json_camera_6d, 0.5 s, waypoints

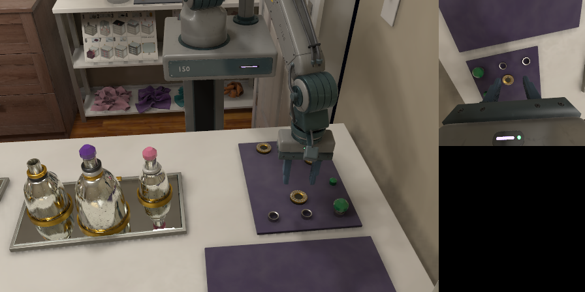R 178 71 928, 0 77 64, -100 -1 1, 47. Base. Camera 769, 0 -77 -63
{"arm": {"position": [0.178, 0.071, 0.928], "rotation": [-0.018, 0.636, -0.772, -1.000, -0.015, 0.011], "gripper": 0.047}, "base": [0.000, 0.000, 0.000]}

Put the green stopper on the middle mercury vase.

{"arm": {"position": [0.287, 0.107, 0.956], "rotation": [-0.017, 0.634, -0.773, -1.000, -0.013, 0.012], "gripper": 0.047}, "base": [0.000, 0.000, 0.000]}
